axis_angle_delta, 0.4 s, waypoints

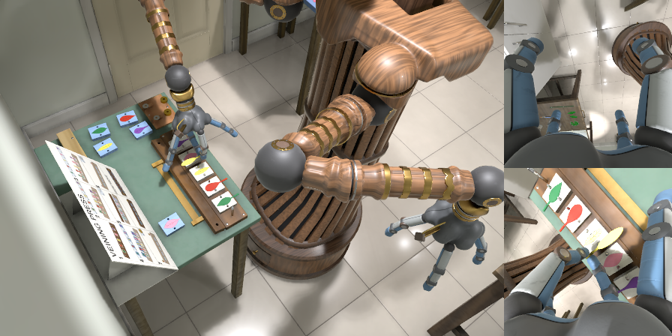R 476 -61 86, -4 45 -89, 9 -89 -45, 2, tips 0 -10 179, 136 0 166, 0 12 179, -139 0 163. L 148 626 345, 0 0 -100, 68 -74 0, 195, tips 0 110 179, 110 0 179, 0 -110 179, -110 0 179. Camera 831 804 1383, -31 -47 -83, -88 48 6

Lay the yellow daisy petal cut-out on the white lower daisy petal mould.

right position: -3.3 2.5 -2.7; rotation: -0.98 0.13 0.11 0.8; gripper: 0.0; thumb: 0.0 0.2 -0.1; index: 0.5 0.0 -0.5; middle: 0.0 -0.4 -0.2; ring: 0.0 0.0 0.0
left position: 0.0 0.0 0.0; rotation: -0.92 -0.30 0.27 0.1
